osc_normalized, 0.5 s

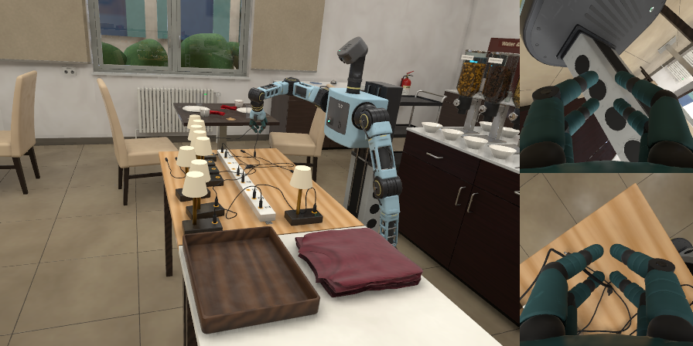R 368 -405 952, -22 -35 -91, -85 53 0, 6, tips 18 -11 131, 19 12 131, -19 11 131, -19 -10 132. L -26 223 473, -10 -77 -63, 66 -53 53, 17, tips 19 17 131, 19 -17 131, -19 -16 131, -19 17 131. Base. Camera 966 1540 1465, -29 -89 -36, -96 28 7

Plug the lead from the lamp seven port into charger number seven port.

[0.127, 0.236, 0.107, 0.044, -0.023, 0.106, 0.99, 0.000, 0.049, 0.002, 0.000, -0.044, 0.002, 0.000, -0.048, 0.002, 0.000, 0.040, -0.002, 0.000, 0.000, 0.000, 0.000, 0.000, 0.000, 0.68, 0.000, 0.000, 0.000, 0.000, 0.000, 0.000, 0.000, 0.000, 0.000, 0.000, 0.000, 0.000, 0.000, 0.000, 0.000]
